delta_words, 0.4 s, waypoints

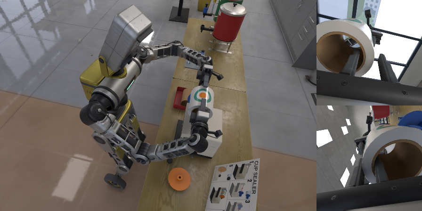R 238 642 552, 24 -1 97, 0 100 1, 20. L 259 639 641, -22 0 -97, 0 -100 0, 40. Base. Camera 1134, 4 77 64, 100 -5 0

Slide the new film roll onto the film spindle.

R left 16 down 28 near 94 tipnear 6 cw 2 tipright 4 close 10 L right 28 away 74 tipaway 6 ccw 6 tipright 2 B500500500
